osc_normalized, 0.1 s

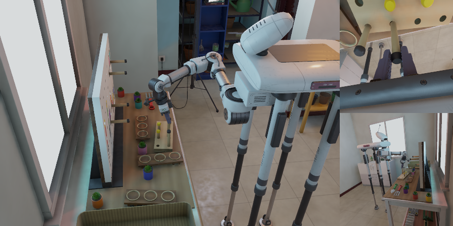R 552 -173 161, -28 -1 -96, 2 -100 0, 20. Base. Camera 678 1201 1116, -8 -83 -55, -100 9 0

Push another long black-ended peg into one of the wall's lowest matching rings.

[-0.003, -0.041, 0.064, -0.005, -0.097, -0.001, 0.99, 0.000, 0.000, 0.000]
